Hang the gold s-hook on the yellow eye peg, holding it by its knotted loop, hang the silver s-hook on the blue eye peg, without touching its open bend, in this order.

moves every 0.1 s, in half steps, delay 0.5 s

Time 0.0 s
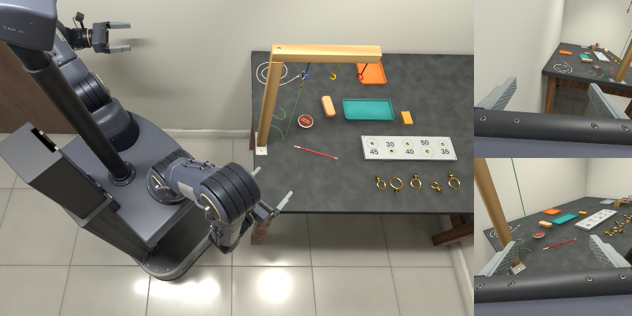C564 R537725342565511575576500434110e502640302 L408724488599507515515497401110e350647452

hold
B500495495
B500483482
L503498497 B499468466
B498455454
B498448446
B498447445
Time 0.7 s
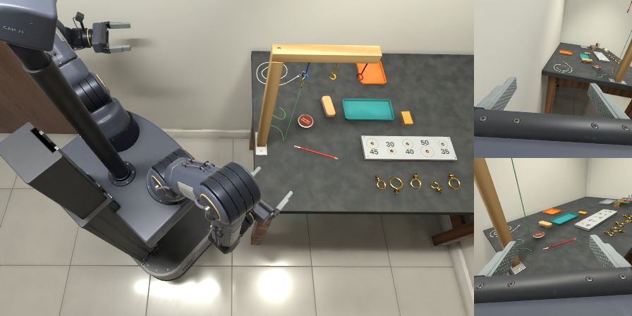C564 R537724341566511575575500434110e502640301 L408725488599507514514497401110e351647452

B498453451
B499463461
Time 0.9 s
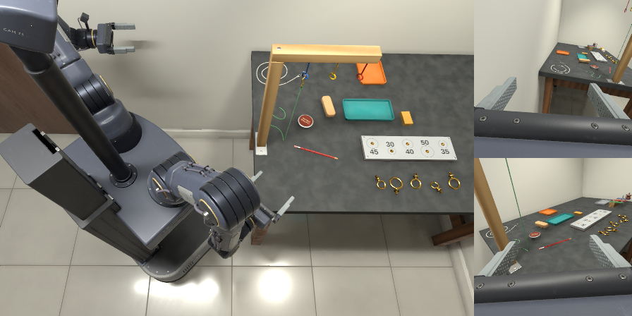C564 R540724331569511571572500430110e504640292 L419725484599507509510497401110e360647451

B500480478
hold
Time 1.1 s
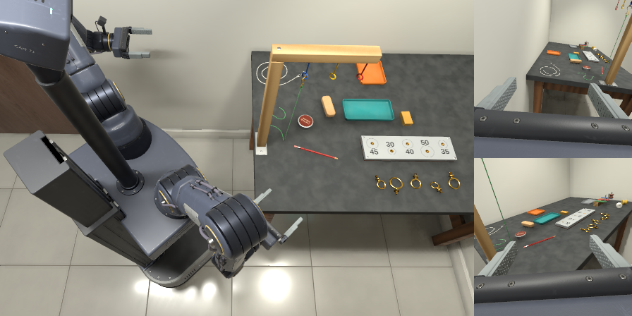C564 R546725313575511566566501425110e506640278 L438724475600507501502497400110e376647447

hold
hold
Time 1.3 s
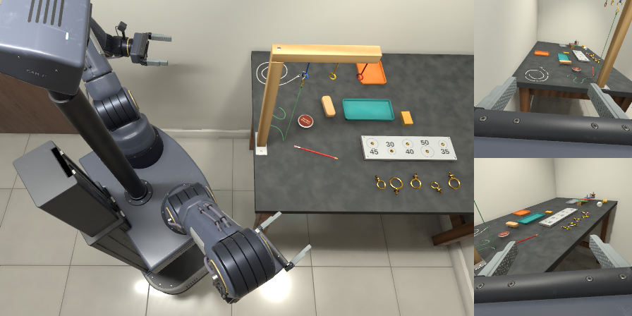C564 R550725296579511560560501420110e507640264 L454724466600507494494497400110e390647443

hold
hold
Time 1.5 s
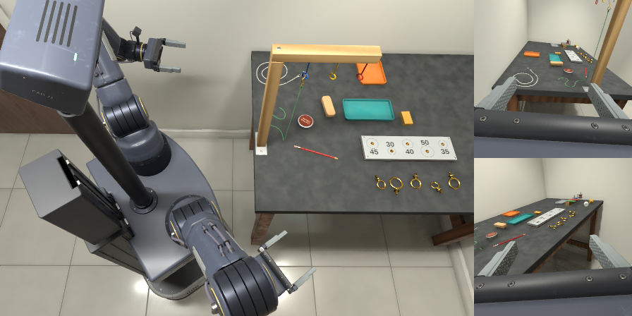C564 R551725287581511557557501418110e507640258 L462724461599507490490497400110e396647441

hold
hold
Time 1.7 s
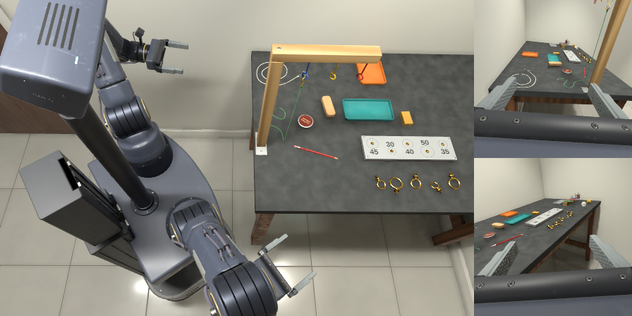C564 R550724288581511557557500418110e507640258 L461725462599507490490497401110e396647441

R501492518498492498460
R506482538498484498460
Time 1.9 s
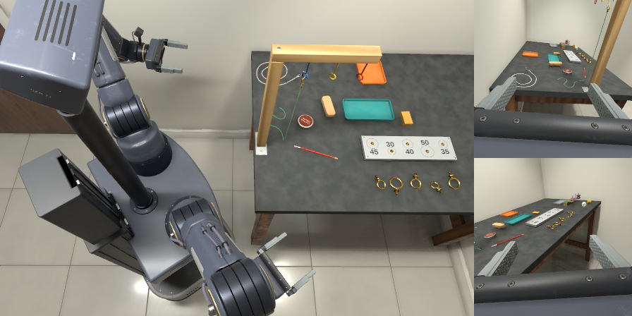C564 R550725288581511557557500418110e507640258 L461724462599507490490497401110e396647441

R509472563496476496460
R510466579494468494500
R512462587494464494500
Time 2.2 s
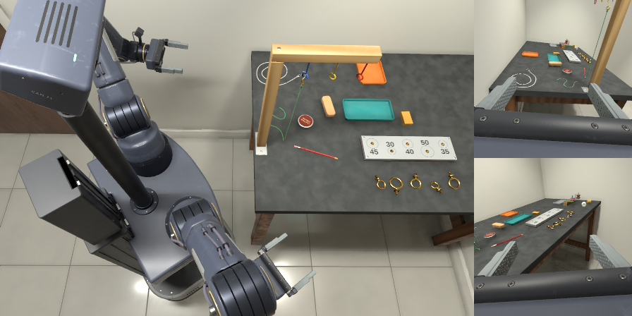C564 R551725288581511557557500418110e507640257 L461724462599507490490497401110e396647441

R512462587496464494500
R510462587494464492500
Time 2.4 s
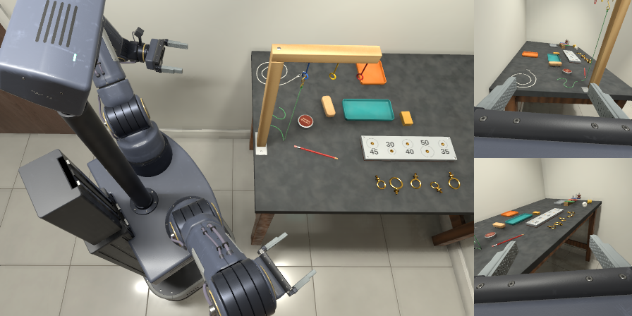C564 R551724291579511560560499420110e507639260 L461724462599507490490497401110e396647441

R510462583494466492460
R510462583494466494460
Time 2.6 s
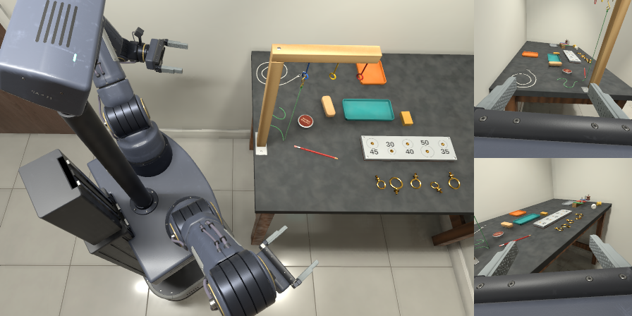C564 R552720298573511567568497427110e506635265 L461724462599507490490497400110e396647441

R510462583496466494466
R510462581496464494500
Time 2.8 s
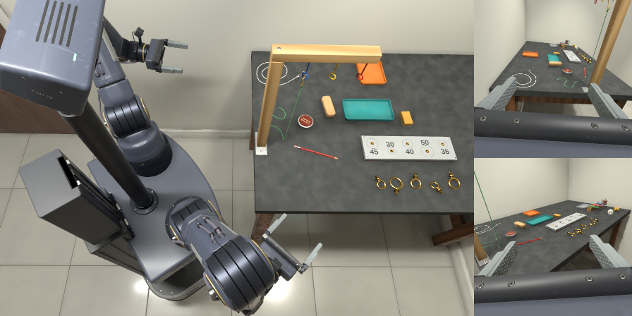C564 R553716308564511577577494437102e505633269 L461724462599507490490497400110e396647441

R510462583494464492500
R510462581494464492500
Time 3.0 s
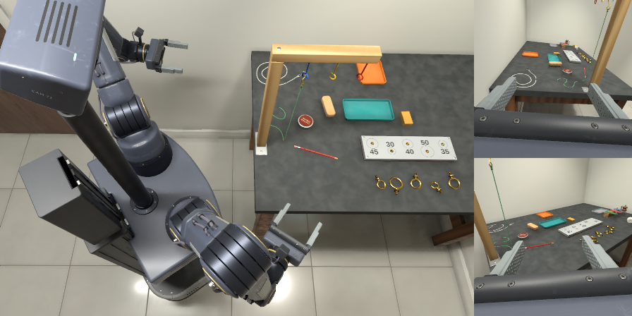C564 R554712317553511584585490448073e503630273 L461724462599507490490497400110e396647441

R508462581496464494500
R510464579496466494500
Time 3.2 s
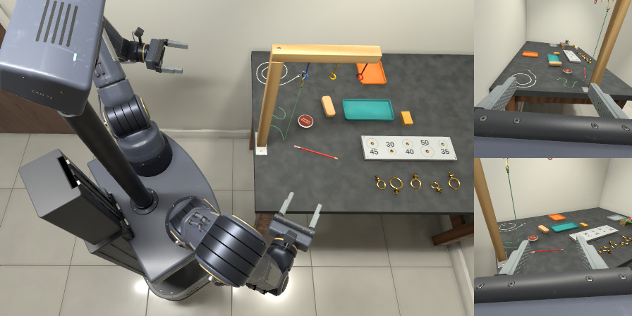C564 R555709326542511590590488459065e502629275 L461724462599507490490497400110e396647441

R510464579494466494500
R510462579494464494500
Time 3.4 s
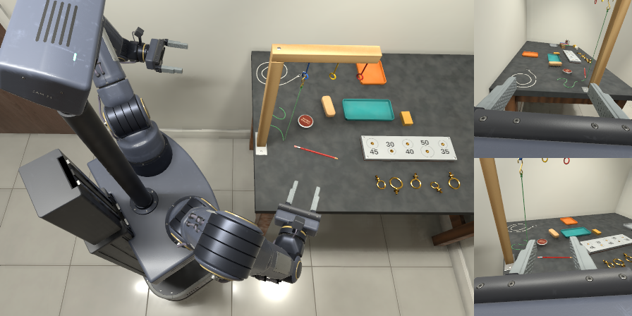C564 R557705335530512595595485472037e502629276 L461724462599507490490497401110e396647441

R508462581494464494500
R508464577496466494500
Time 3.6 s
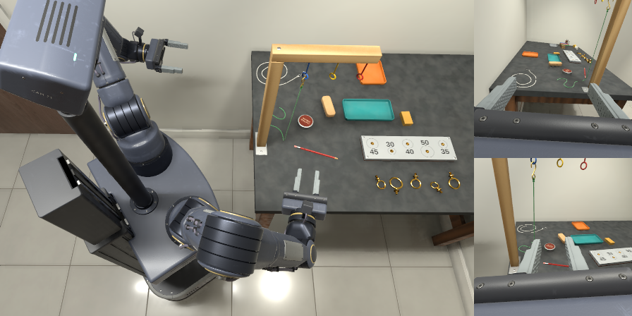C564 R558701344517513598597482485036e504630276 L461724462599507490490497401110e396647441

R508466575496466492500e568534507
R508466575494466492500e573538516
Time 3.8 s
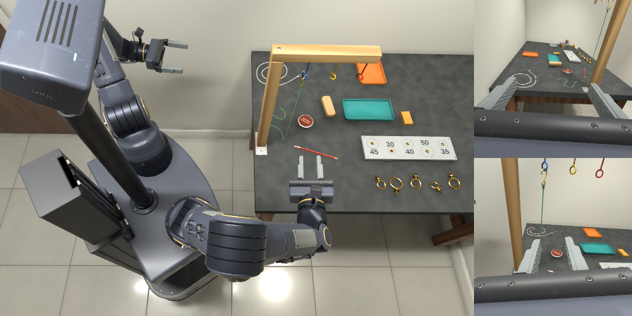C564 R559697353505515599598479498036e507631275 L461724462599507490490497401110e396647441

R508470571494466494500e573536530
R505476566494466494500
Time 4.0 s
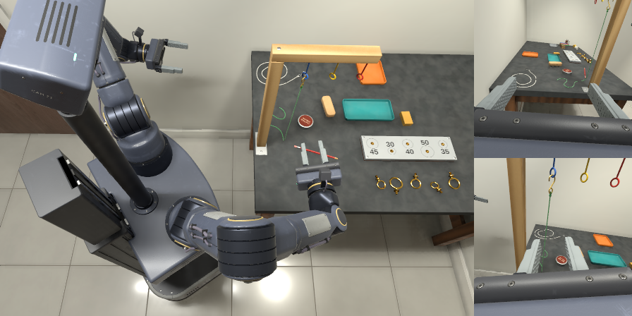C564 R560693362491517598597477512036e513633275 L461724462599507490490497401110e396647441

R501482562496468494500
R498488546498474494500
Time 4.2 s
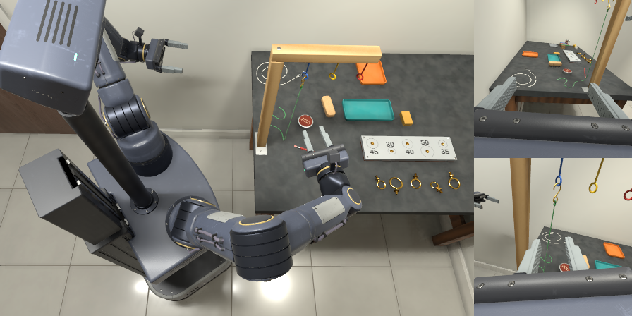C564 R560689370479519596594475525036e521637276 L461724462599507490490497401110e396647441

R497496528498480496500
R495500512498490498500
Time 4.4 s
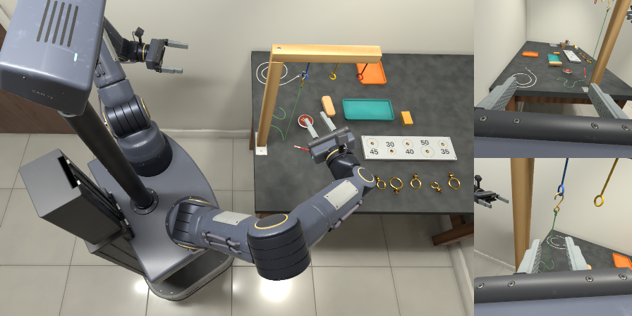C564 R562686378467522592589473538036e529641279 L461724462599507490490497401110e396647441

hold
hold
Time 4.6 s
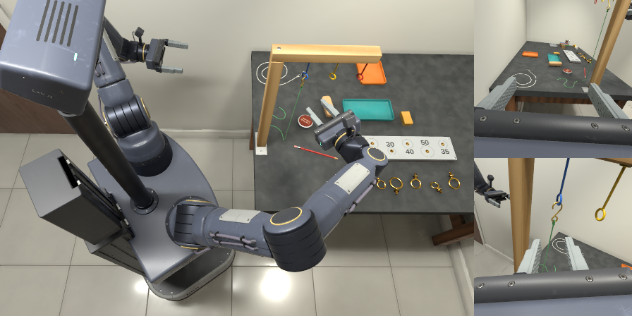C564 R562683386456525586582472550036e536645285 L461724462599507490490497400110e396647441

hold
R500498498
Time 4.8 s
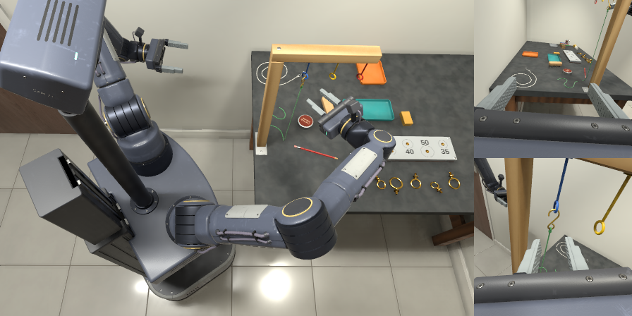C564 R562683391449527582577471557036e540647289 L461725462599507490490497401110e396647441

hold
R500496496
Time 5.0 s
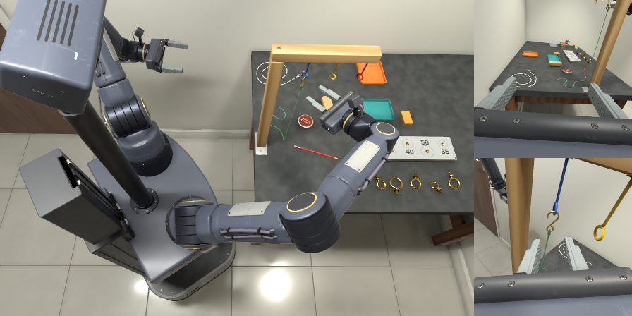C564 R562683392447528580575471560036e540648290 L461724462599507490490497401110e396647441

hold
hold
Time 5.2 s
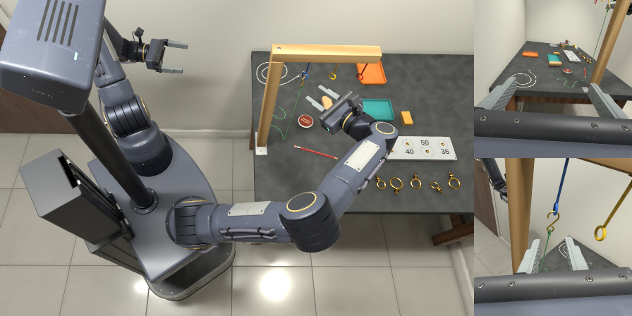C564 R562683392447527580575471560036e540648290 L461724462599507490490497401110e396647441

hold
R492500504500500494500
R483502511499500486500
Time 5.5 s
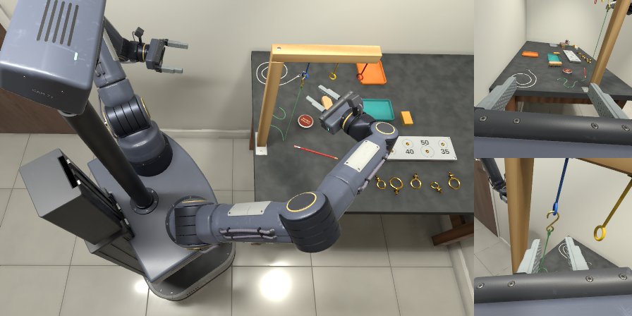C564 R562683392447527580575471560036e540648290 L461724462599507490490497401110e396647441

R475504521499500480500
R473506527497502476500
R477506525499502482500
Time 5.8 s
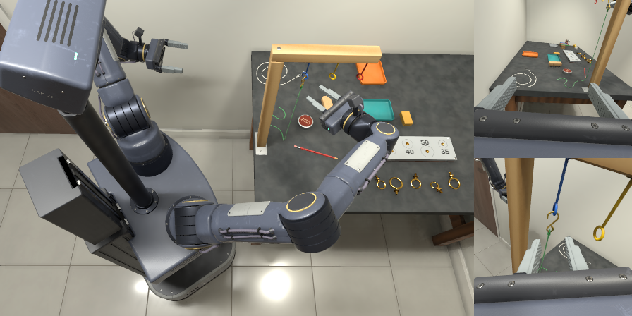C564 R562683391447527580575471560036e540648290 L461724462599507490490497401110e396647441

R481506519499500490500
R485508517
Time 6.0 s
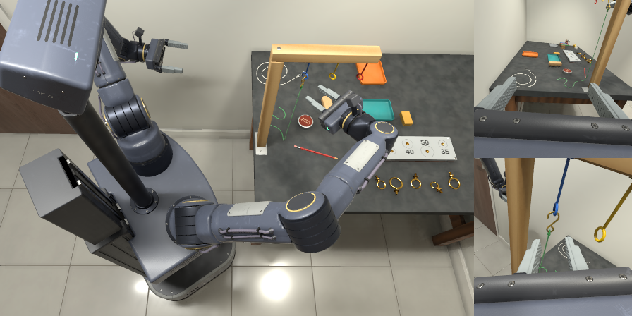C564 R560683393448530580574468560036e539647290 L461724462599507490490497401110e396647441

R487506517
R492502510
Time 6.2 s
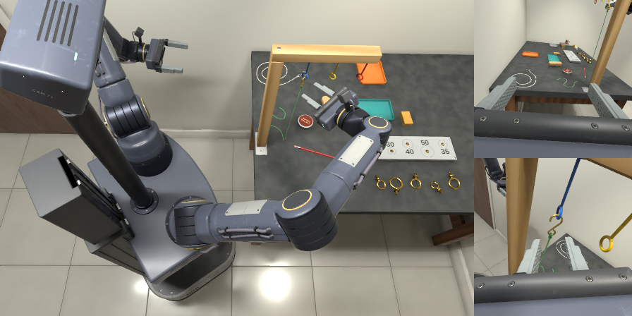C564 R558684396451535580571462559036e537644291 L461724462599507490490497401110e396647441

hold
hold
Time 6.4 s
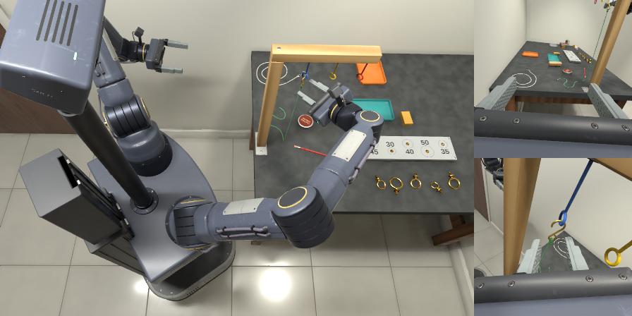C564 R556684398453537580569460560036e536644291 L461724462599507490490497401110e396647441

R498498498502502500464
hold
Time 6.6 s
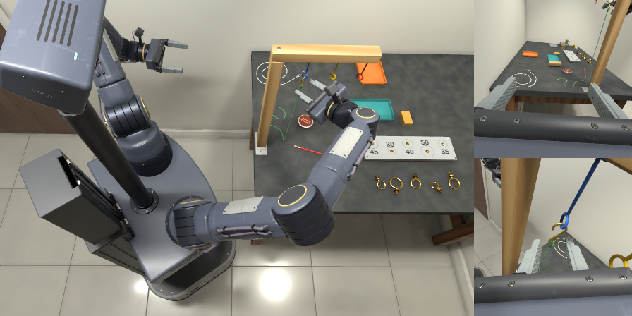C564 R554685400453538580569459560036e537644292 L461724462599507490490497401110e396647441

R498498496500500500500
hold
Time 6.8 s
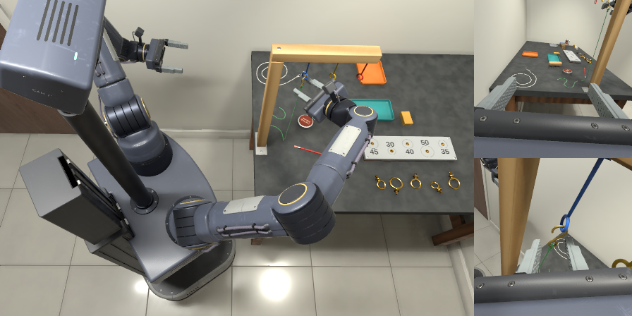C564 R554685401453538580569459560036e537644293 L461724462599507490490497401110e396647441

hold
hold
R498500498
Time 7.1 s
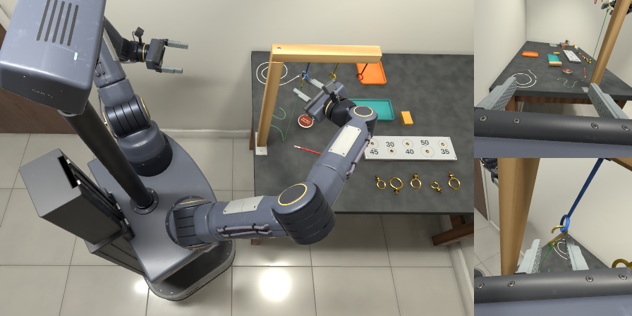C564 R554685401454537581570459559036e536644292 L461724462599507490490497401110e396647441

hold
hold
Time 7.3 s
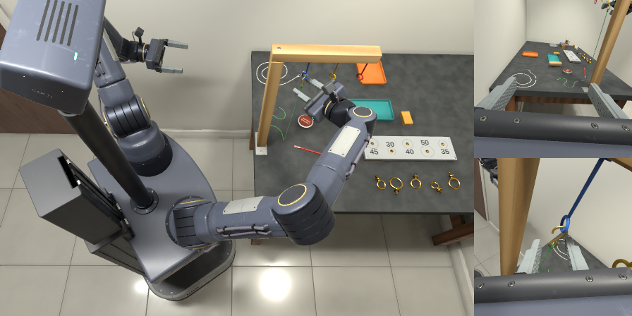C564 R554685401454537580570459559029e536644292 L461724462599507490490497401110e396647441

hold
R496498496491508512500
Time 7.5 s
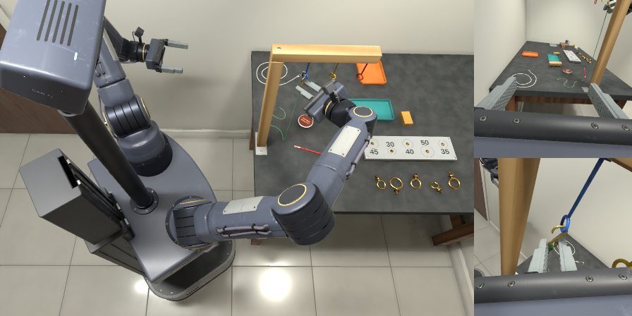C564 R554685401453537580570459559014e536644292 L461724462599507490490497401110e396647441

R494494494481514521500
R492492494479518525500
R492492494479518527500
R492494494481518529500
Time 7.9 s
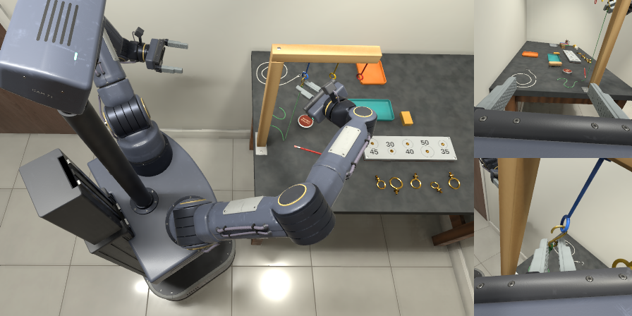C564 R554685401454537580570459559014e536644292 L461724462599507490490497401110e396647441

R492494494481518529500
R492494494483520529500
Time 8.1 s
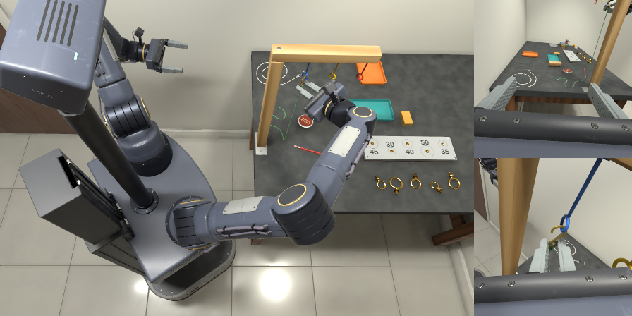C564 R554685400454538580574466558013e535642292 L461724462599507490490497401110e396647441

R490494494485520527500
R490494496485518527500
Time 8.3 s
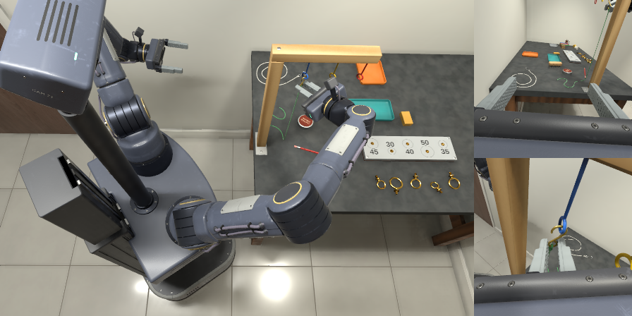C564 R553685400456540580581478555013e533640293 L461724462599507490490497401110e396647441

R492494496483518529500
R496492498485516529500
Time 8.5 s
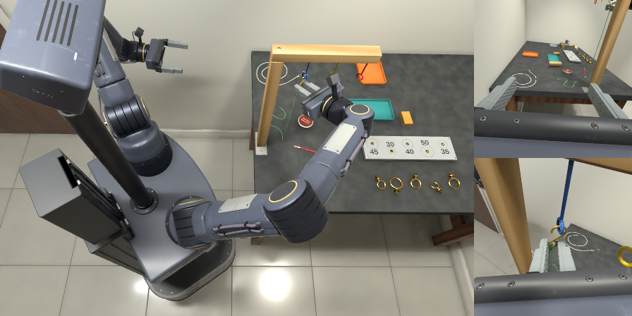C564 R552684400457542580586491551013e531639293 L461724462599507490490497401110e396647441

R498490502487516525500
R504490502491514522500
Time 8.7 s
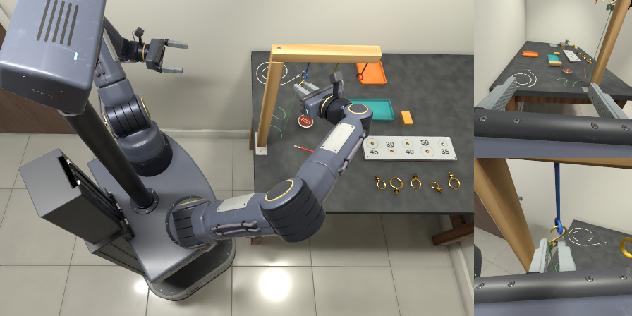C564 R551684399458542580590504544013e529638292 L461724462599507490490497401110e396647441

R506492502495510516500
R508496502498504508500
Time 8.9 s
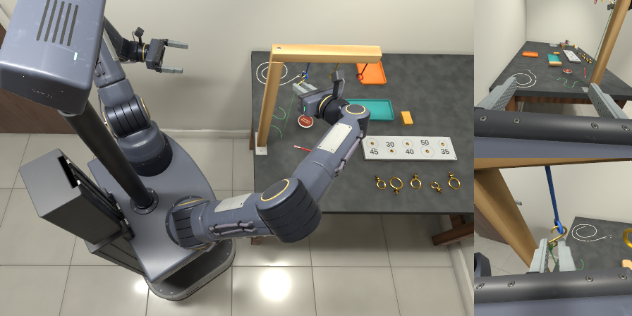C564 R551683399459543581591516538013e527636292 L461724462599507490490497401110e396647441

R510500503500502500500
R510508501
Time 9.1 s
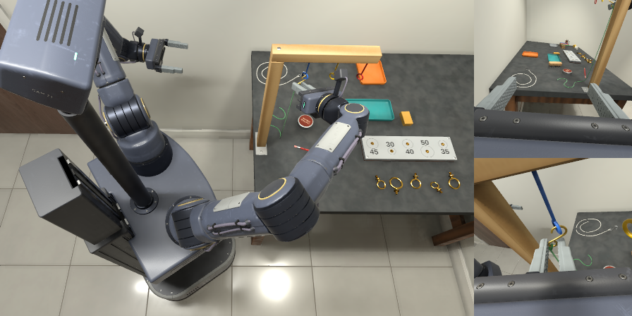C564 R550682399459543580591528531013e527636293 L461724462599507490490497401110e396647441

R510514501
R508522500500500498500
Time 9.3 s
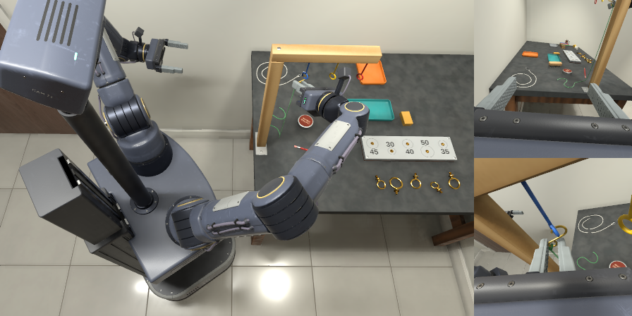C564 R551681400460543581590536525013e527636293 L461724462599507490490497401110e396647441

R508528498
R516530497
